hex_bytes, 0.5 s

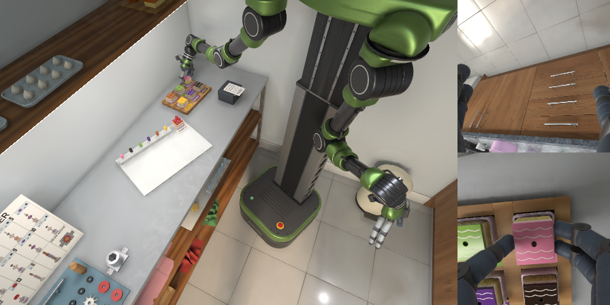R -302 1044 1364, -17 98 10, 52 0 85, 38, tips 0 -27 145, 12 28 146, -12 27 146. L 532 904 301, 8 90 -42, 84 16 52, 126, tips 0 75 145, 12 -74 147, -12 -74 147. Base. Camera 1119, -2 81 59, 100 3 0

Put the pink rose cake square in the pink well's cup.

7E6806888800800800D07800800800800800800800800800800800800800800800000800800800800800800800800800800800800
